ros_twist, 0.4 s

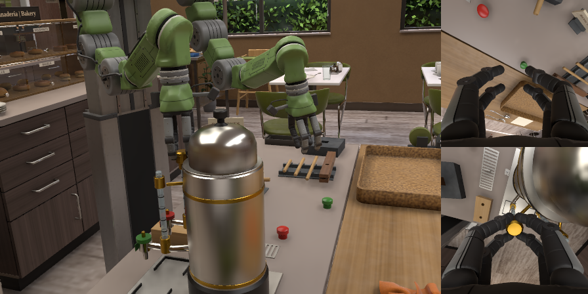R 552 -295 1038, 5 -1 -100, 70 -72 4, 0, tips 19 -8 146, 18 8 146, -18 9 146, -18 -9 145. L 591 115 959, 10 14 -98, -82 57 0, 34, tips 19 25 147, 18 -25 146, -18 -25 147, -18 25 147. Base. Camera 1271 -882 1331, -68 67 -29, 71 70 -5

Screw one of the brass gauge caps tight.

right_twist: {linear: {x: 0.001, y: 0.001, z: 0.000}, angular: {x: 0.01, y: -0.01, z: 0.02}}
right_gripper: {position: 0.002}
right_thumb: {thumb_x: 0.003, thumb_y: -0.016, thumb_z: 0.006}
right_index: {index_x: -0.003, index_y: 0.029, index_z: 0.011}
right_middle: {middle_x: -0.003, middle_y: 0.027, middle_z: 0.010}
right_ring: {ring_x: -0.003, ring_y: -0.028, ring_z: 0.011}
left_twist: {linear: {x: 0.000, y: 0.000, z: 0.000}, angular: {x: 0.00, y: 0.00, z: 0.00}}
left_gripper: {position: 0.033}
left_thumb: {thumb_x: 0.000, thumb_y: 0.000, thumb_z: 0.000}
left_index: {index_x: 0.000, index_y: 0.000, index_z: 0.000}
left_middle: {middle_x: 0.000, middle_y: 0.000, middle_z: 0.000}
left_ring: {ring_x: 0.000, ring_y: 0.000, ring_z: 0.000}
cmd_vel: {linear: {x: 0.000, y: 0.000}, angular: {z: 0.000}}
